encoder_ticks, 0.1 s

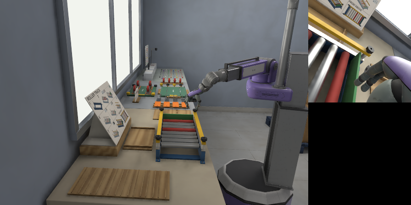R joints -54 86 103 -33 -67 63, 503 486 160, 0 0 -100, 100 -2 0, 46, tips 15 17 122, 24 78 123, 6 78 123, -9 31 78, -18 32 70. Torso joints 700. Base. Camera 290 1942 633, 30 -91 -29, -95 -32 1
1432,3029,103,1677,1289,2764,46,15,17,122,24,78,123,6,78,123,-9,31,78,-18,32,70,700,0,0,2048

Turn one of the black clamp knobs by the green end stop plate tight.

1460,3036,58,1696,1312,2714,46,15,17,122,24,78,123,7,78,123,-9,31,78,-18,33,70,700,0,0,2048
